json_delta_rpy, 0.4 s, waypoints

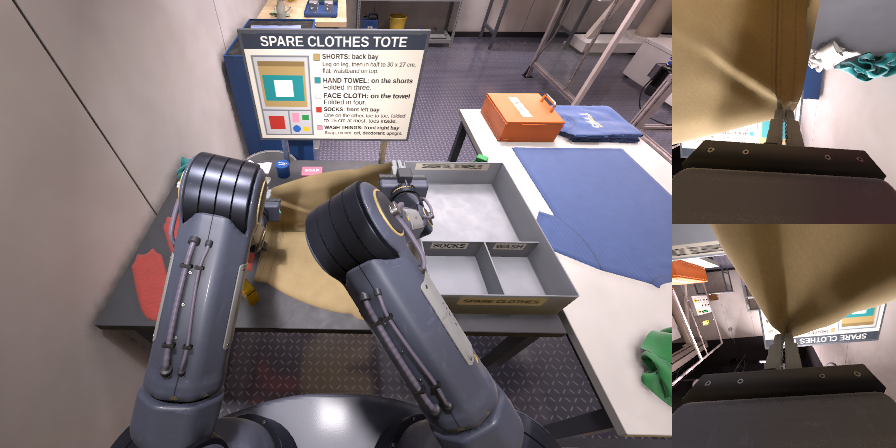R 684 -159 296, 100 -1 -9, 1 100 0, 3. L 689 203 188, 95 -1 -31, 1 100 1, 4. Base. Head 0 49. Camera 52 1 785, 66 0 -75, 0 -100 0

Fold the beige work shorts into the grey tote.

{"right": {"position": {"x": -0.2, "y": -0.2, "z": 0.4}, "rotation": {"roll": 0.0, "pitch": 0.0, "yaw": -0.1}}, "left": {"position": {"x": 0.0, "y": 0.2, "z": 0.0}, "grip": 0.05}, "base": {"forward": 0.2, "left": -0.1, "turn_left": 0.0}, "head": {"pan": 0.1, "tilt": -0.1}}
